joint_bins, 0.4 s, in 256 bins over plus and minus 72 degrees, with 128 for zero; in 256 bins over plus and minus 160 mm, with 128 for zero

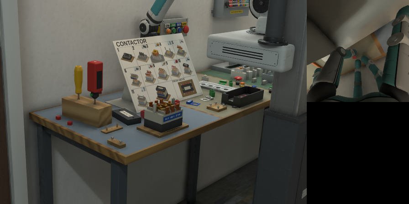R joints 2 59 84 -3 37 -1, 651 -29 43, -2 -3 -100, 100 2 -2, 19, tips 0 -18 147, 111 -36 130, 10 14 147, -10 14 147, -110 -36 132. Torso joints 784. Base. Camera -652 1367 548, 64 -71 -30, -73 -68 4

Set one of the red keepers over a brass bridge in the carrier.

133 128 126 122 131 150 31 128 128 128 128 128 128 128 128 128 128 128 128 127 127 127 128 128 128 128
